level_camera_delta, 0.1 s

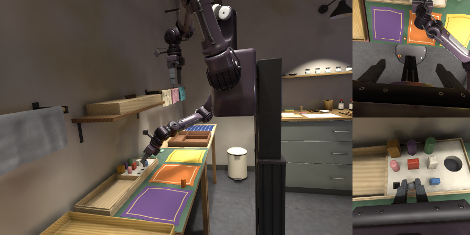R -222 423 1102, -62 77 17, 26 0 97, 16. L 2 -7 995, 0 100 0, 27 0 96, 110. Base. Camera 519, -1 17 99, 100 7 0

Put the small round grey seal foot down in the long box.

R488507511500500500484 L500500500500500500500
